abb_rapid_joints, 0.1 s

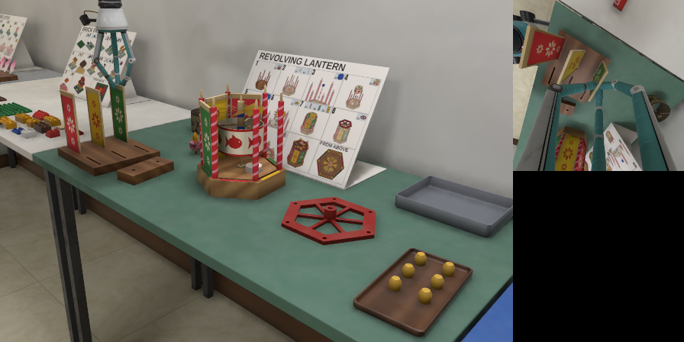R joints 92 29 -89 95 89 -90 91, 627 -77 178, 0 0 -100, 91 -42 0, 0, tips 0 -8 199, 4 4 198, -4 4 199. Torso joints 329. Base. Camera -477 -921 448, 87 34 -36, 37 -93 1
MoveAbsJ [91.9,28.9,-89.3,94.9,88.8,-90.2,90.6], vmax, fine, tool0;
g_MoveTo 0.2;
Set_thumb [0.0,-8.5,198.8];
Set_index [4.4,3.9,198.3];
Set_middle [-3.5,3.8,199.0];
Set_torso [328.8];
Set_base [0.0,0.0,0.0];

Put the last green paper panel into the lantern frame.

MoveAbsJ [93.1,29.0,-88.4,95.0,89.9,-91.5,90.5], vmax, fine, tool0;
g_MoveTo 24.3;
Set_thumb [0.0,12.0,190.6];
Set_index [-17.7,-10.5,187.0];
Set_middle [19.2,-12.0,186.0];
Set_base [0.0,-0.2,0.0];
